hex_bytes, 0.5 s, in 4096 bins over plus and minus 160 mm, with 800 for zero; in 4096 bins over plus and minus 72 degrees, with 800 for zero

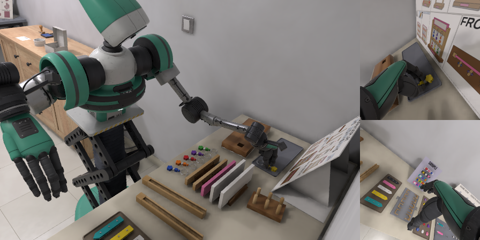R -258 422 439, 0 100 0, 74 0 -68, 96, tips 15 -12 123, 21 106 124, 4 106 125, -13 107 122, -28 104 102. L 412 719 867, 13 99 -6, -70 5 -71, 7, tips 15 -36 124, 24 -57 125, 6 -57 125, -10 -40 62, -21 -39 56. Base. Camera 738, 3 52 85, 100 -6 0

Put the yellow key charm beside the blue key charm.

80080080080080080000080080080080080080080080080080080080080080080080A8047A67FD802816FFF8008008008008008008008008008027F57D47F37EF7D4800800800
